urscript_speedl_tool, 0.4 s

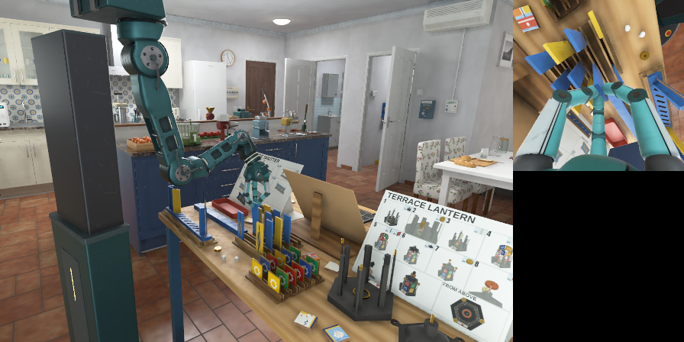R 5 407 1098, 0 100 -1, -93 0 38, 4, tips 0 -8 151, 13 8 153, -7 4 151. Base. Camera 589, 0 25 97, 100 -2 0

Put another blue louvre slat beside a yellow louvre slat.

speedl(in_tool([-0.046, 0.205, -0.003, -0.01, 0.02, -0.37]), a=5)
rq_move(255)
set_thumb([0.000, 0.000, 0.000])
set_index([0.000, 0.000, 0.000])
set_middle([0.000, 0.000, 0.000])
set_base([0.000, 0.000, 0.000])
